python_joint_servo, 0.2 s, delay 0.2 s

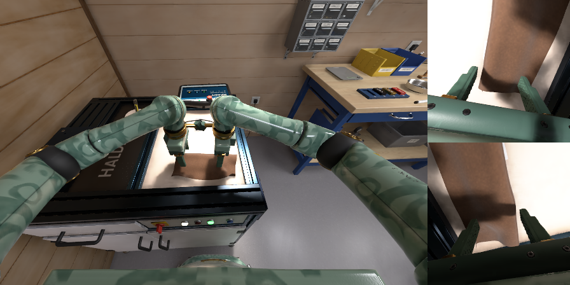R joints 73 15 -75 91 108 -118 23, 462 -22 943, 0 6 -100, 100 -3 -1, 69. L joints 68 29 -67 100 110 -123 16, 464 112 943, 0 -5 -100, -100 2 0, 70. Torso joints 354. Base. Head 0 49. Camera 139 0 1388, 66 0 -75, 0 -100 0
right.servo_j([1.274, 0.264, -1.305, 1.591, 1.892, -2.052, 0.396])
right.gripper.move(0.069)
left.servo_j([1.178, 0.498, -1.177, 1.747, 1.918, -2.138, 0.271])
left.gripper.move(0.070)
torso.move(0.354)
base.move(0.000, 0.000, 0.000)
head.move(0.000, 0.850)

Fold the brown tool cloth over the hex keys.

right.servo_j([1.240, 0.240, -1.307, 1.551, 1.837, -2.023, 0.362])
left.servo_j([1.142, 0.477, -1.176, 1.717, 1.860, -2.110, 0.237])
head.move(0.002, 0.851)
